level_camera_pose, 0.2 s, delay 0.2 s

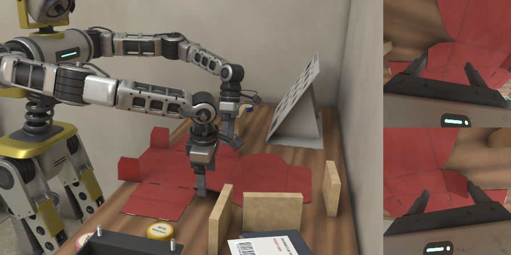R 40 465 897, 7 98 21, -26 22 -94, 91. L 116 461 1163, -5 97 -23, -26 -23 -94, 91. Base. Camera 515, 0 34 94, 100 0 0
R510616474507598521474522406091 L529615541495597477474477406091 B500500500

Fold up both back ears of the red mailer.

R512611480510593534475536410062 L527610535491593464474463411062
